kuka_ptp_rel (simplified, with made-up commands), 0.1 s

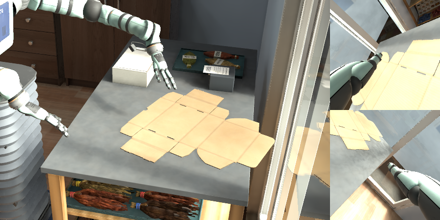R joints 5 26 0 144 65 -127 67, 362 -260 167, 0 0 -100, 100 0 0, 25, tips 47 87 63, 22 121 81, 3 129 85. L joints 65 46 -52 66 100 -61 0, 639 194 155, -2 -4 -100, -75 66 -2, 24, tips 47 -87 62, 22 -118 84, 3 -129 86. Torso joints 254. Base. Camera 942 -1353 982, -15 84 -51, 98 20 4

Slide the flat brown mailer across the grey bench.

R: GRIP(24.7)
L: PTP_REL {A1 -0.49, A2 -0.07, A3 0.11, A4 -0.54, A5 -0.53, A6 0.73, A7 -1.17}
L: GRIP(24.1)
